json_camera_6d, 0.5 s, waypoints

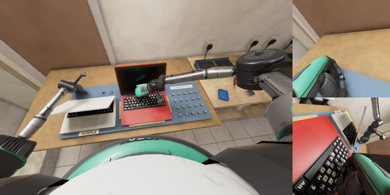R -33 -6 688, -6 22 97, -98 15 -9, 5, tips 17 32 107, 18 59 109, 6 44 68, -10 42 61, -21 40 55. L -463 -51 745, 13 37 92, 80 51 -32, 8, tips 17 -29 106, 18 -61 107, 6 -43 73, -10 -41 65, -21 -39 59. Base. Head -7 58. Camera 1465, 0 -53 -85
{"right": {"position": [-0.033, -0.006, 0.688], "rotation": [0.165, 0.964, -0.209, -0.985, 0.149, -0.090], "gripper": 0.005, "thumb": [0.017, 0.032, 0.107], "index": [0.018, 0.059, 0.109], "middle": [0.006, 0.044, 0.068], "ring": [-0.010, 0.042, 0.061], "little": [-0.021, 0.040, 0.055]}, "left": {"position": [-0.463, -0.051, 0.745], "rotation": [0.591, -0.776, 0.223, 0.796, 0.514, -0.319], "gripper": 0.008, "thumb": [0.017, -0.029, 0.106], "index": [0.018, -0.061, 0.107], "middle": [0.006, -0.043, 0.073], "ring": [-0.010, -0.041, 0.065], "little": [-0.021, -0.039, 0.059]}, "base": [0.000, 0.000, 0.000], "head": [-0.114, 1.004]}

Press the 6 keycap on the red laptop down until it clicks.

{"right": {"position": [-0.033, -0.008, 0.686], "rotation": [0.164, 0.964, -0.209, -0.985, 0.148, -0.090], "gripper": 0.018, "thumb": [0.017, 0.021, 0.106], "index": [0.017, 0.072, 0.108], "middle": [0.006, 0.044, 0.072], "ring": [-0.010, 0.042, 0.063], "little": [-0.021, 0.039, 0.057]}, "left": {"position": [-0.463, -0.051, 0.745], "rotation": [0.591, -0.775, 0.223, 0.796, 0.514, -0.319], "gripper": 0.003, "thumb": [0.018, -0.033, 0.105], "index": [0.019, -0.056, 0.106], "middle": [0.006, -0.043, 0.073], "ring": [-0.010, -0.040, 0.065], "little": [-0.021, -0.039, 0.060]}, "base": [0.000, 0.000, 0.000], "head": [-0.113, 1.003]}
